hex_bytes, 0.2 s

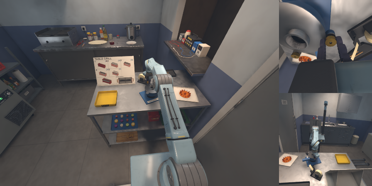R 92 597 760, 0 100 0, -59 0 81, 25. Base. Head -6 44. Camera 1581, 0 70 72, 100 0 0

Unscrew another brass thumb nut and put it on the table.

7E080D7FF816804505C74800800800800800
